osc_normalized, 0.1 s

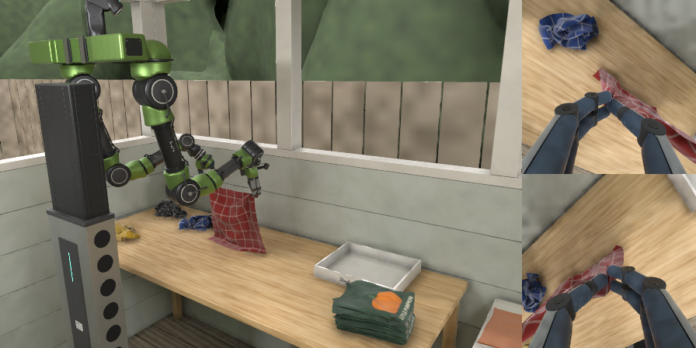R 563 -259 1100, 22 0 -98, -53 -84 -12, 0, tips 0 -10 146, 12 6 147, -12 6 147. L 565 17 1099, 22 0 -98, 46 -88 10, 0, tips 0 6 146, 12 -5 147, -12 -5 147. Base. Camera -890 -1408 1659, 77 59 -25, 60 -80 -2

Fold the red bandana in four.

[-0.067, 0.001, -0.038, 0.002, 0.014, 0.000, 1.00, 0.000, 0.000, 0.000, 0.000, 0.000, 0.000, 0.000, 0.000, 0.000, -0.068, 0.001, -0.036, 0.004, 0.009, 0.001, 1.00, 0.000, 0.000, 0.000, 0.000, 0.000, 0.000, 0.000, 0.000, 0.000, 0.000, 0.000, 0.000]
